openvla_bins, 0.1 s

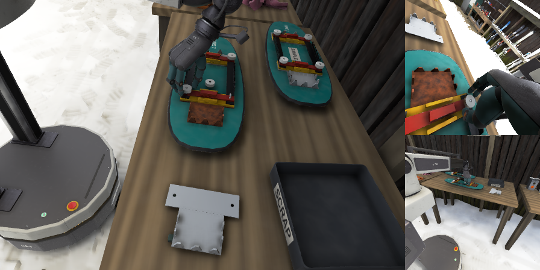R -41 -128 682, -9 67 73, -80 39 -46, 34, tips 15 23 122, 23 72 123, 6 72 123, -9 31 78, -18 32 70. Base. Camera 1338, 10 -67 -73

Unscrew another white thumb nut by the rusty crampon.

128 128 128 128 128 128 90 128 129 128 128 127 128 128 126 128 128 128 128 128 128 128 128 128 128
